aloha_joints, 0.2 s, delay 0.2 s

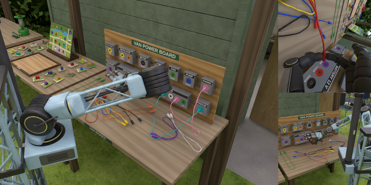R joints 21 70 65 121 -49 3 -48, 513 501 124, -8 83 -55, -26 51 82, 6, tips 0 -18 157, 30 95 176, 0 12 161, -30 94 177. Torso joints 533. Base. Camera 178 -888 985, 29 79 -54, 94 -34 1
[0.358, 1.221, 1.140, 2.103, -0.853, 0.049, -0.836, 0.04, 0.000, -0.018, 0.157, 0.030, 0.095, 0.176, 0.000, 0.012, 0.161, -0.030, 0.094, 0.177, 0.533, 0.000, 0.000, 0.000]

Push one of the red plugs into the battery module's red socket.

[0.446, 1.463, 1.244, 2.023, -0.692, 0.176, -1.138, 0.00, 0.000, -0.003, 0.148, 0.030, 0.091, 0.177, 0.000, -0.015, 0.142, -0.030, 0.091, 0.178, 0.533, 0.000, 0.000, 0.000]
